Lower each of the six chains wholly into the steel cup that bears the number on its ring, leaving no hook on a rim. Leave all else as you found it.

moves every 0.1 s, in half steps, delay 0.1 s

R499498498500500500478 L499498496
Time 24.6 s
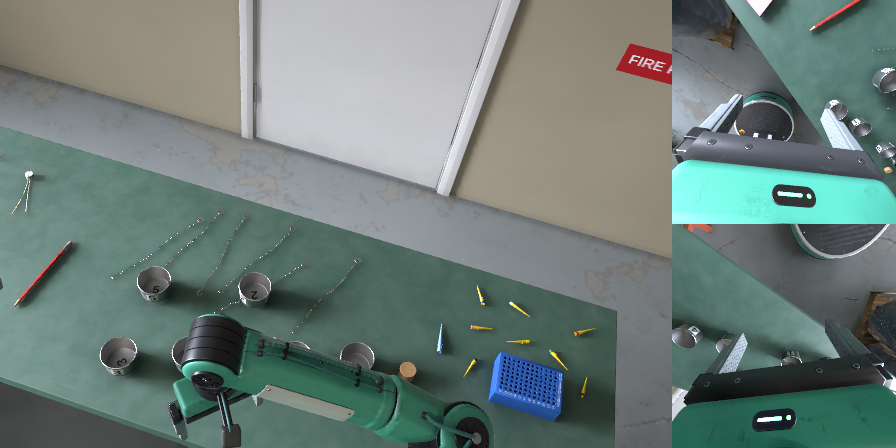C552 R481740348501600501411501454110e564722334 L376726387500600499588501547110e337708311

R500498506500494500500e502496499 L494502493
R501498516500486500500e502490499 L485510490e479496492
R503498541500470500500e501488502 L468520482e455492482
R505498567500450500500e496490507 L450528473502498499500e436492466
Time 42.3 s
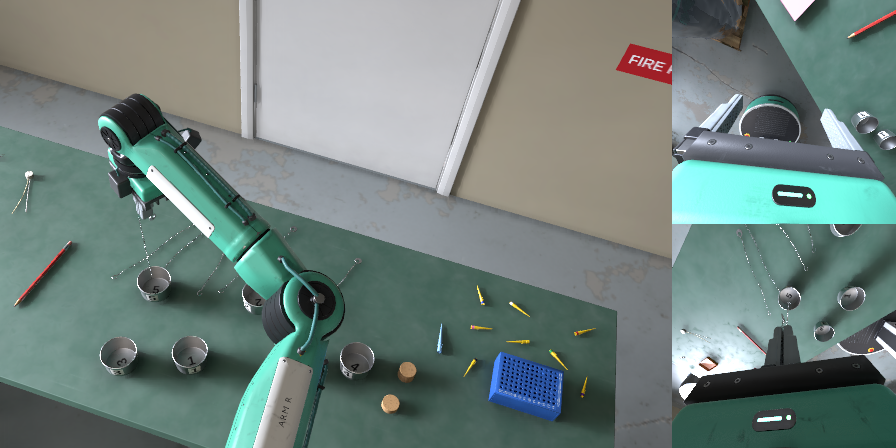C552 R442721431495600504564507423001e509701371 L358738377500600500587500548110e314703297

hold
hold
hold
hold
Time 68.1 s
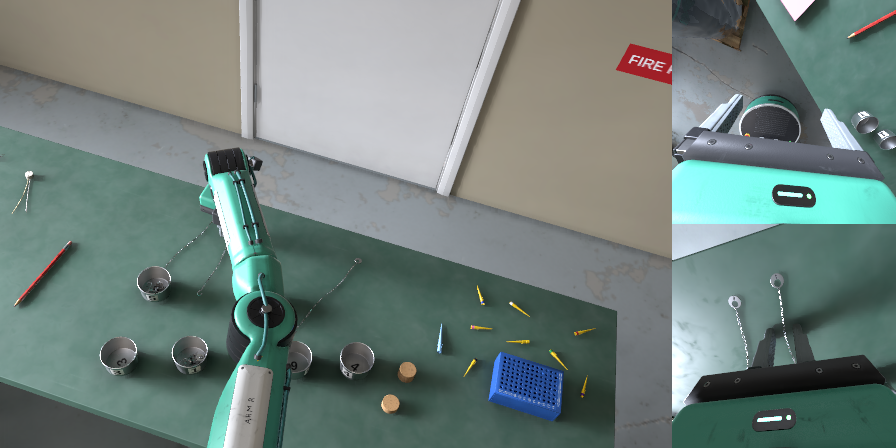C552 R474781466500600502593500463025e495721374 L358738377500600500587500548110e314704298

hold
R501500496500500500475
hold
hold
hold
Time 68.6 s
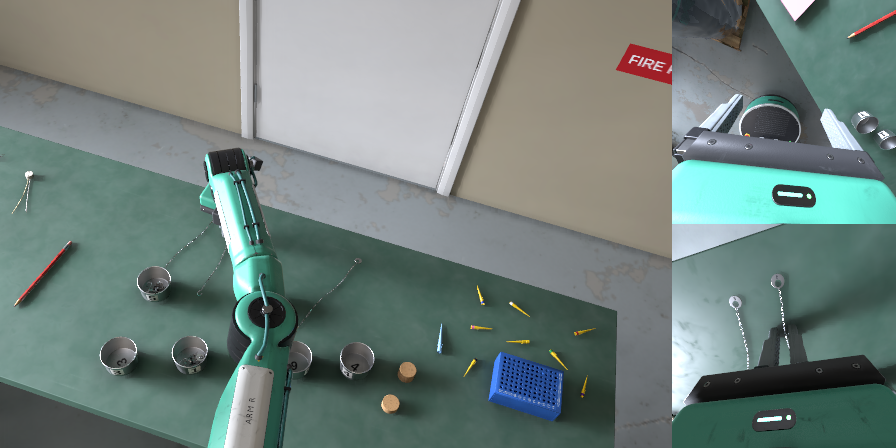C552 R474781466500600501593500463001e495721374 L358738377500600500587500548110e314704298

R498500494
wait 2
R491490478
R484478459
R480456437e582484487
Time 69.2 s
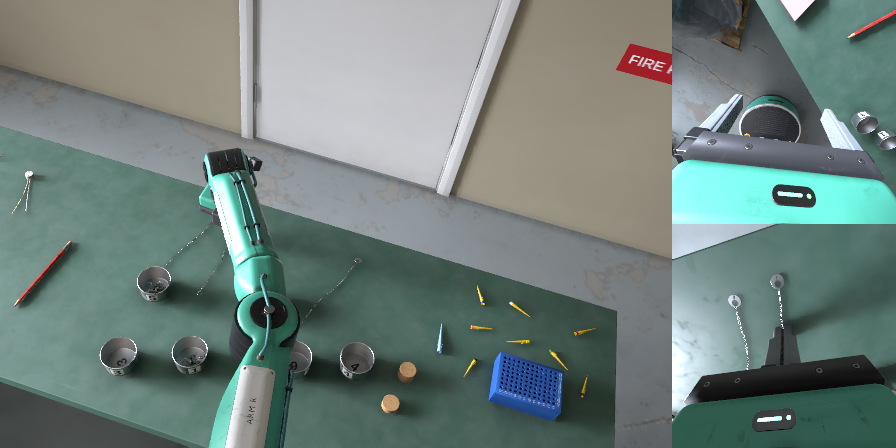C552 R473780463501600501593500463001e503721373 L358738377500600500587500548110e314704298

R473436420498500501500e580476481
R468418411
R467410414
R468406420
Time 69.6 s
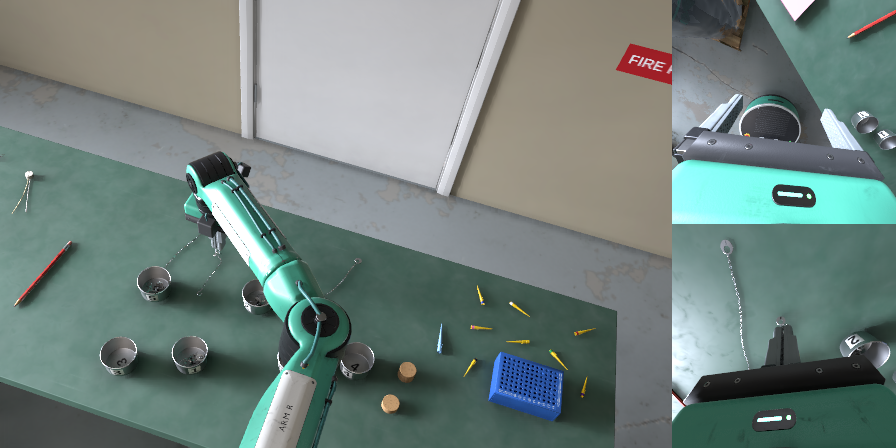C552 R467767447501600501593500463001e520715368 L358738377500600500587500548110e313703297

R472406425499500502500
R481406433
R491406440499500504500e522468489 Le502502501
R506408448
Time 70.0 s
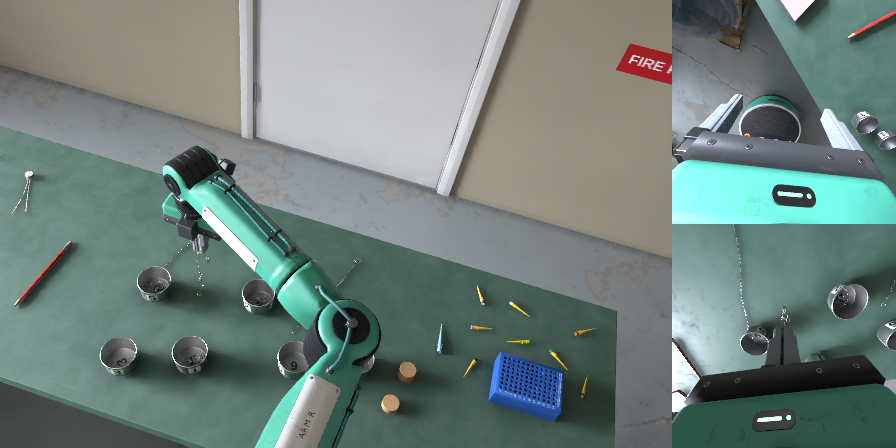C552 R463748433500600502593501463001e527709365 L358738377500600500587500548110e314703298

R525412455
R545428460
R560450464
R579474463
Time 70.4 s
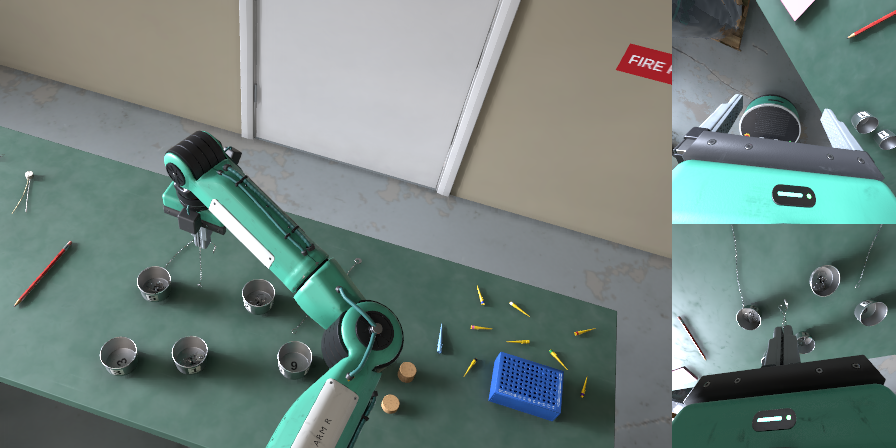C552 R470732424498600502593502464001e535705361 L358738377500600500587500548110e314704298

R590488459
R599496455500500500500
R603496452
R605496451
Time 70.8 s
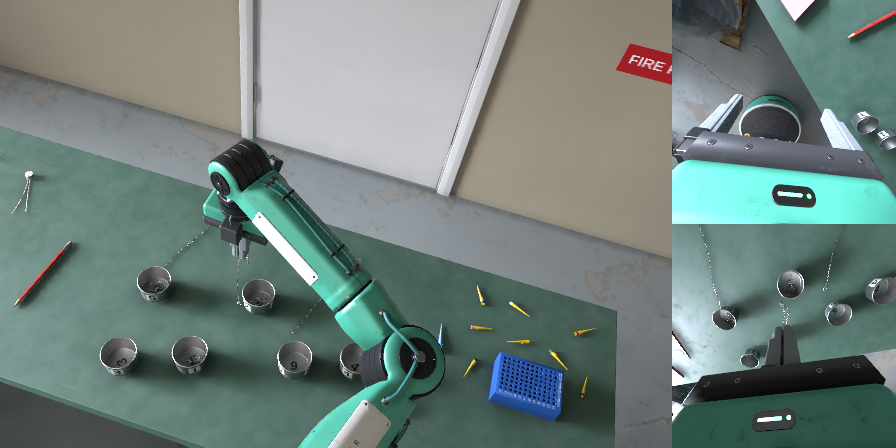C552 R489730415498600502593502463001e552707348 L358738377500600500587500548110e314704298

R605498453
R605498453
R605496453
R601496454
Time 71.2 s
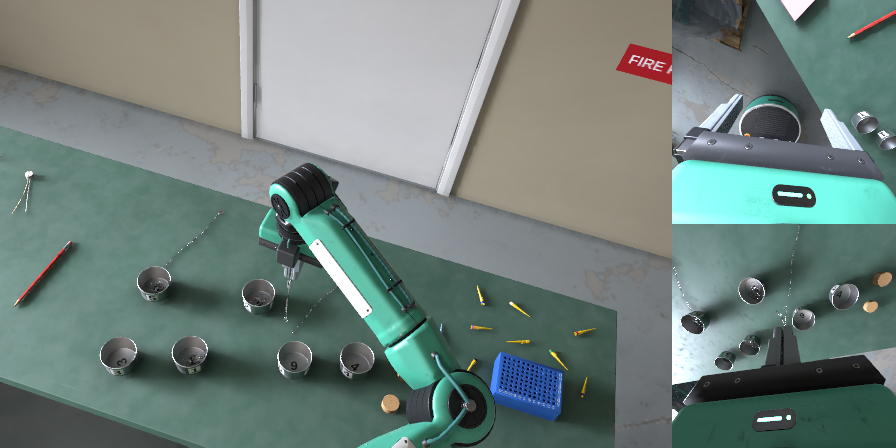C552 R512730405498600502593503463001e566708332 L358738377500600500587500548110e314704297

R596496458
R583496462
R570498467
R555498474e519506465
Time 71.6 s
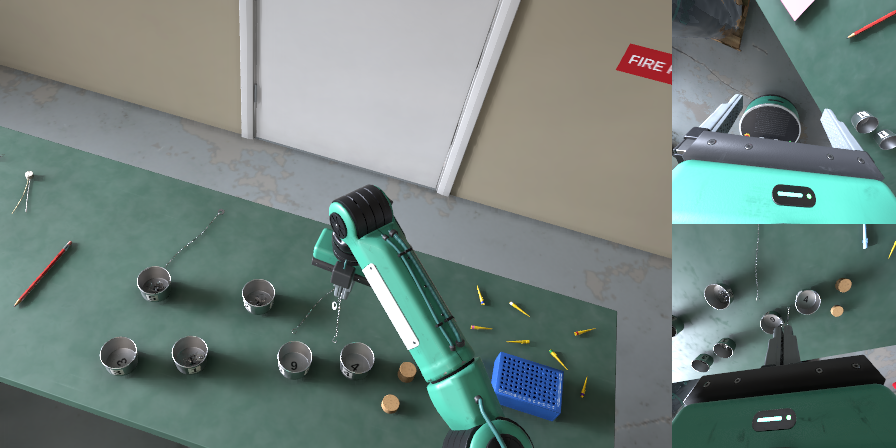C552 R531730397498600502593503463001e574708319 L358738377500600500587500548110e314704297

R542498480e514506475
R525496486e507504490
R514496492501500498500
hold
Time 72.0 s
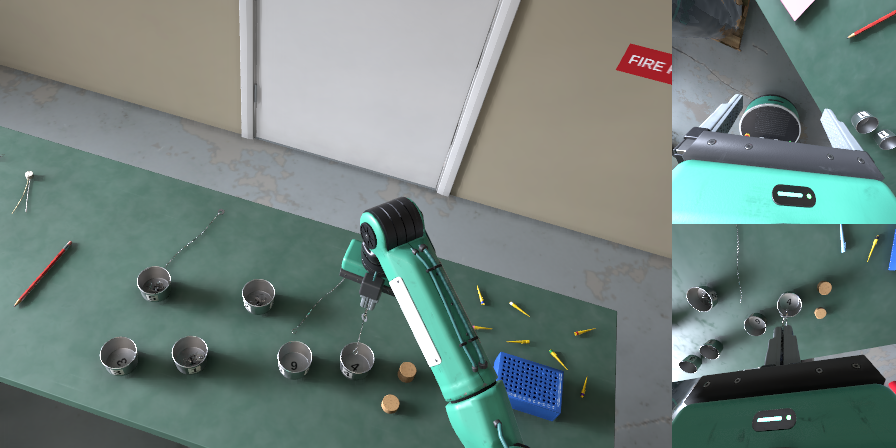C552 R539730394498600502593502464001e576709314 L358738377500600500587500548110e314704298

R501498496
hold
R499498498
hold
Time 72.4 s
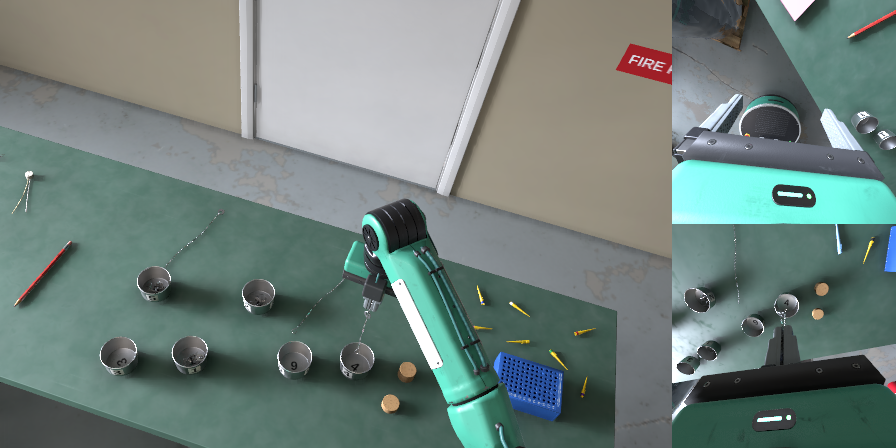C552 R540730393499600502593502463001e576709314 L358738377500600500587500548110e314704298

hold
hold
hold
hold
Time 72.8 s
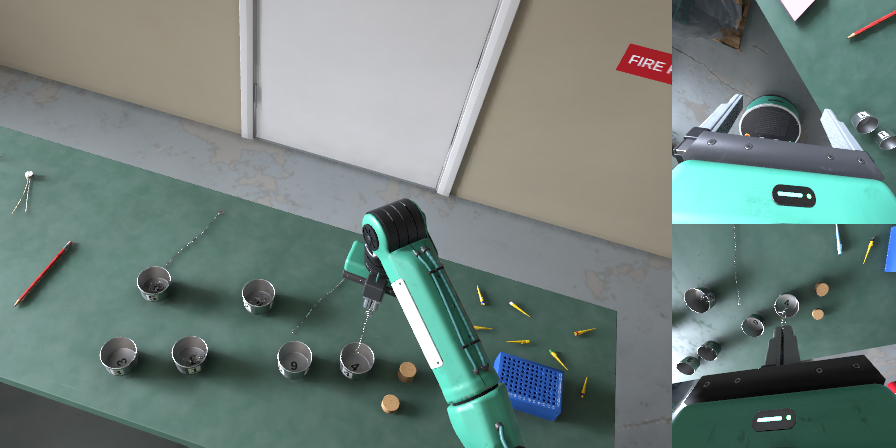C552 R540730394499600502593502463001e576709314 L358738377500600500587500548110e314704298

hold
hold
hold
hold
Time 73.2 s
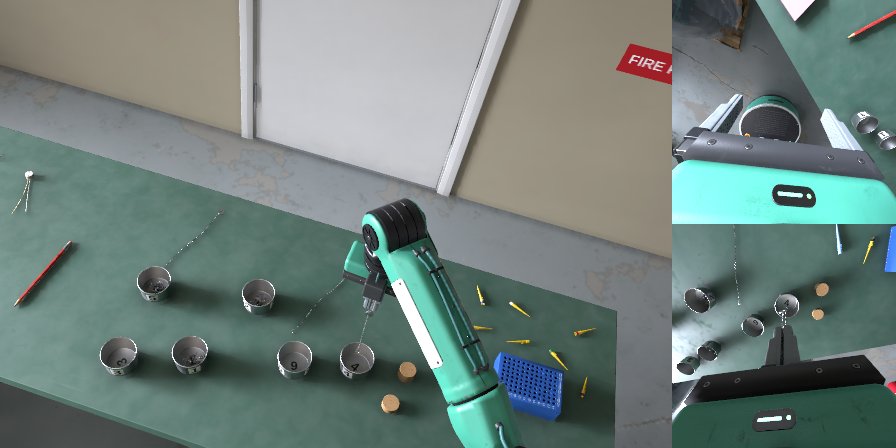C552 R540730394499600502593502463001e576709314 L358738377500600500587500548110e314704298

hold
R499500496
R501514496
R500534494
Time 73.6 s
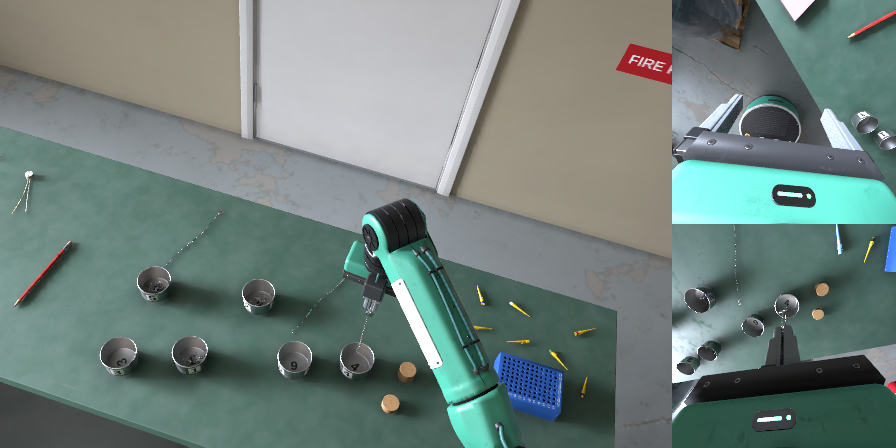C552 R540731394499600502593502464001e576709313 L358738377500600500587500548110e314704298

R499560488498502501500
R497582482
R493594477
R493594475499500498500e510502476
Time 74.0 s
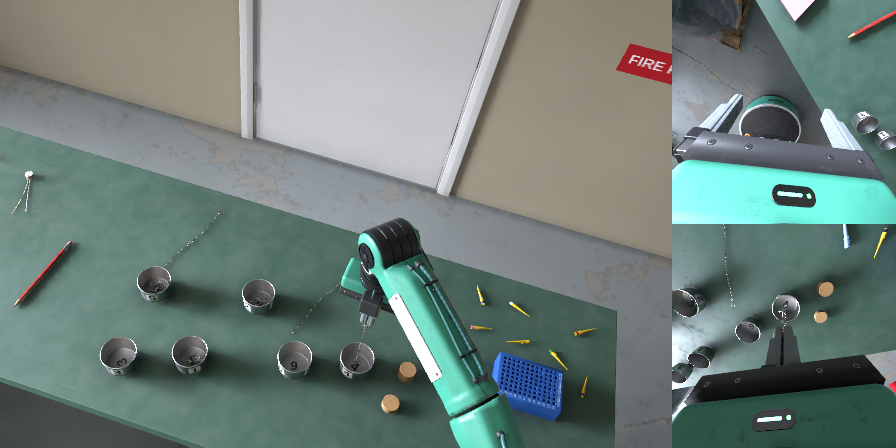C552 R540746391499600501593501463001e579708307 L358738377500600500587500548110e314704298

R494594485e505504490
R498590494e500502500
R500578500
R499564498500498500500
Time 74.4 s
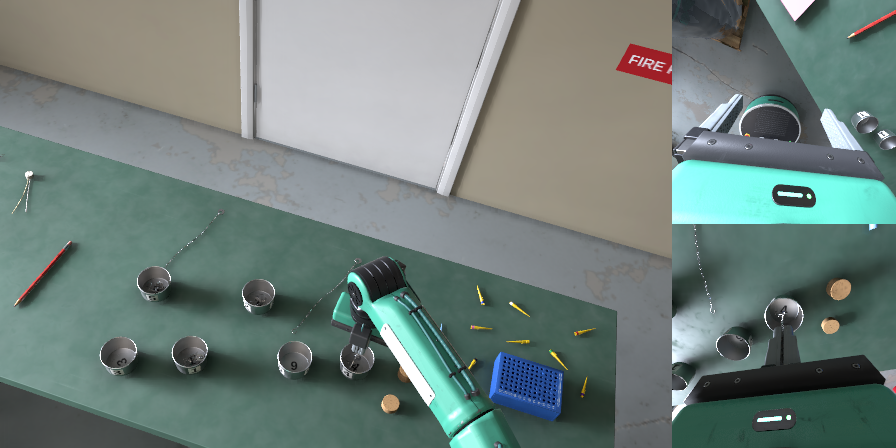C552 R539766389500600500593500463001e579709306 L358738377500600500587500548110e314704298

R499544498
R501526498500500500513
R501510498
R499502498
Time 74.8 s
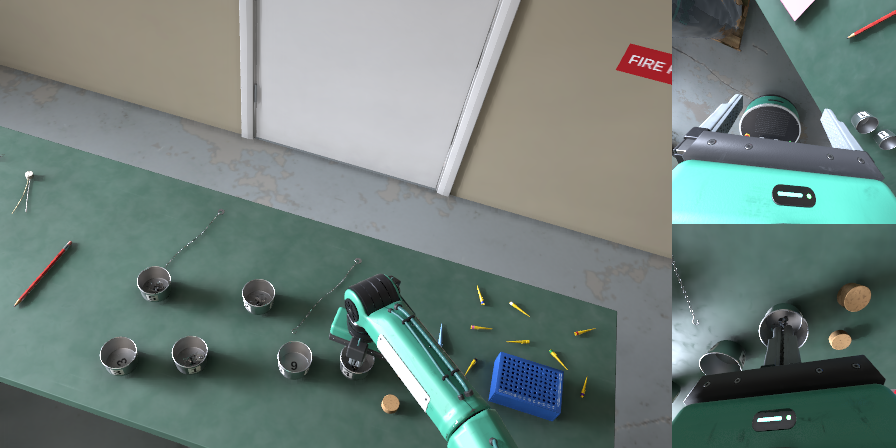C552 R539775389500600500593500463015e579708307 L358738377500600500587500548110e314704298

R499498498500500500500
hold
hold
hold
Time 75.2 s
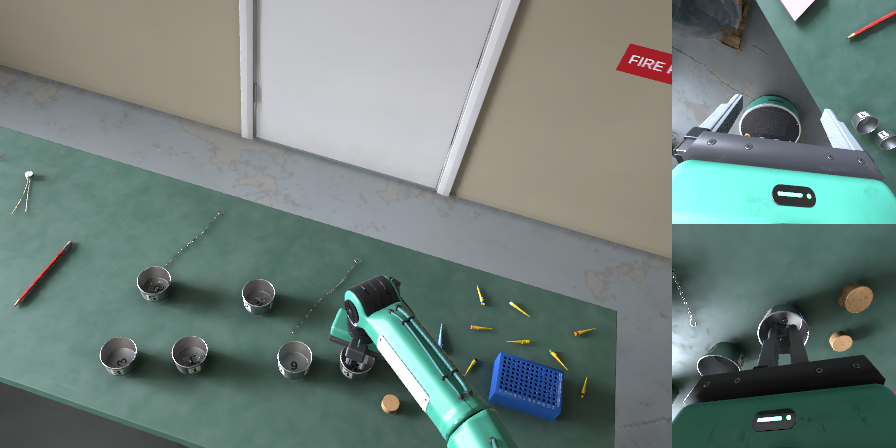C552 R539775389500600500593500463014e579708307 L358738377500600500587500548110e314704298

R499476498
R499456502500500500511
R493452521500504500500
R489462547500508500500
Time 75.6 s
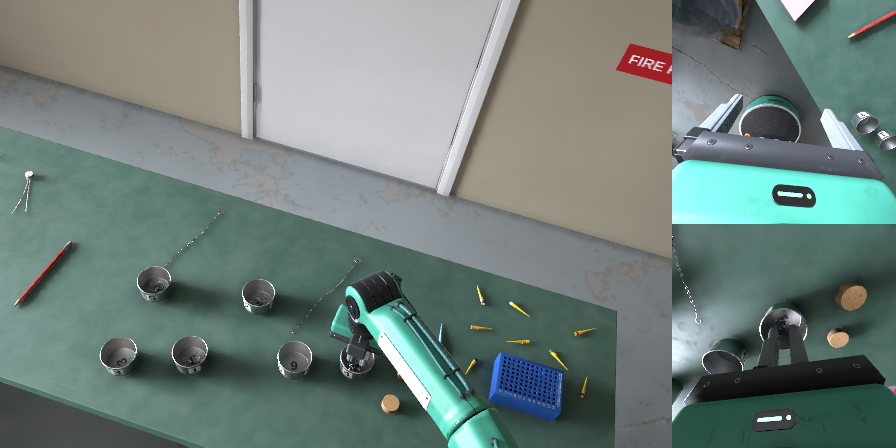C552 R539770390500600500593500463023e579709308 L358738377500600500587500548110e314704298

R485478577500514500500
R483494601499518498500
R482508609499518498500
R480520610502518499500
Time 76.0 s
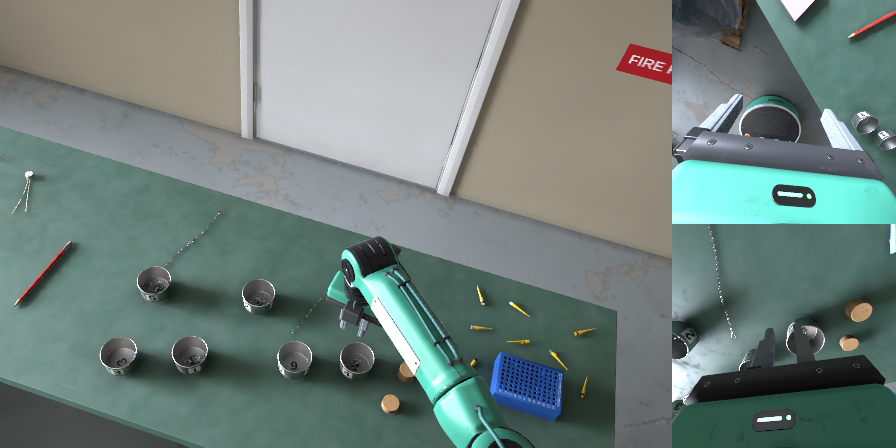C552 R536766408500600499588500453025e570710326 L358738377500600500587500548110e314704298

R480532610502518499500e433510600
R481542606502518499500e424510597
R484540588504516499500
R491536561501512498500
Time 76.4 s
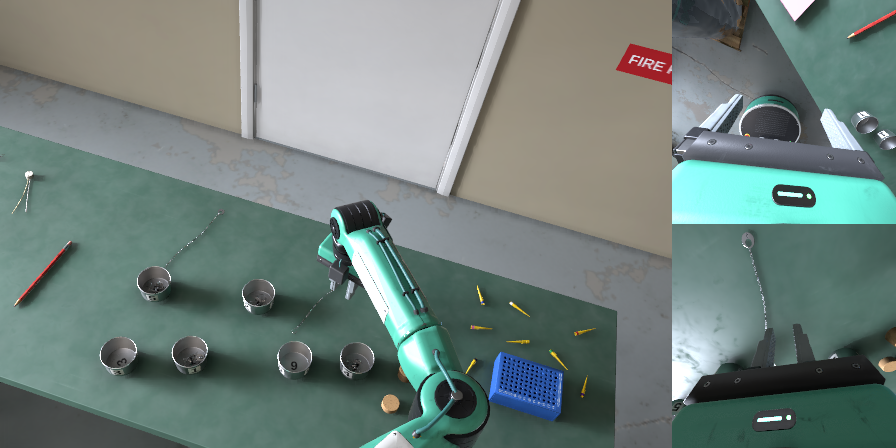C552 R532774432499600499581500442025e556713344 L358738377500600500587500548110e314704297

R497524532
R498512509
R501504498
hold
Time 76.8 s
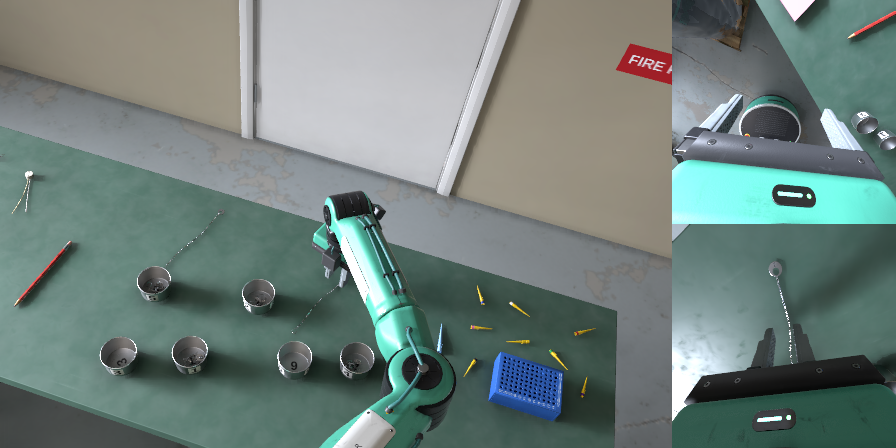C552 R531779438500600499579500439025e552714348 L358738377500600500587500548110e313704297

R499498498502500499500
hold
hold
hold
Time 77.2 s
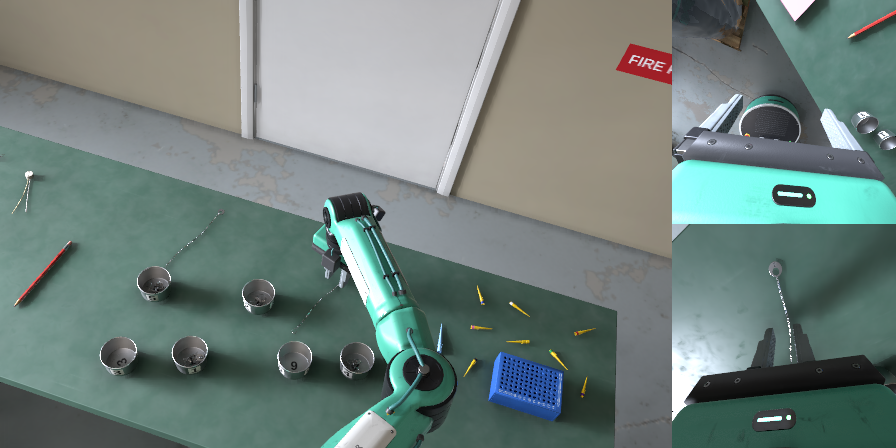C552 R531779438500600500579500439025e552714348 L358738377500600500587500548110e313704297

hold
R510496507500496500500
R523498521500492500500
R532500532500488500500
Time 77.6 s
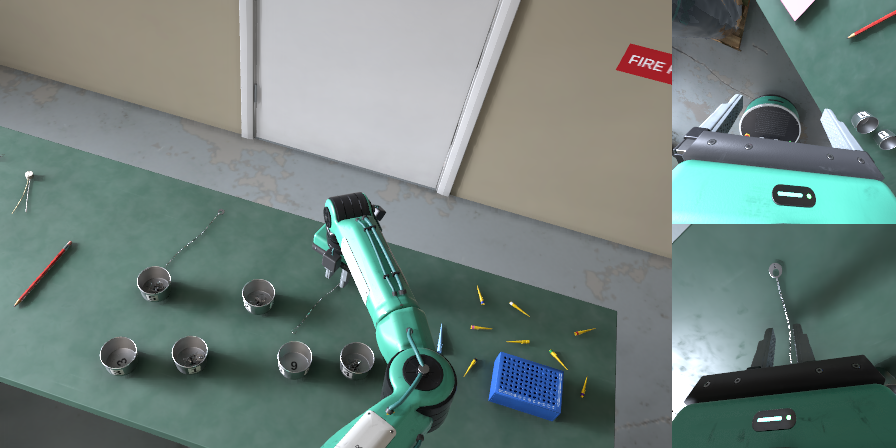C552 R533779440500600500580500440025e550714350 L358738377500600500587500548110e314704297

R533504534500486500500
R524506524502490499500
R511506509502494499500
R502504501
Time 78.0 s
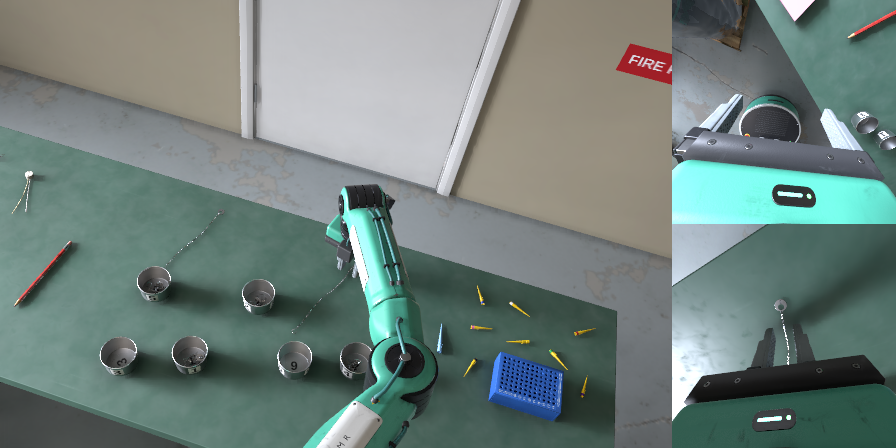C552 R539781446500600500585500447025e546716354 L358738377500600500587500548110e314704297

hold
hold
R499498496500500500475
hold
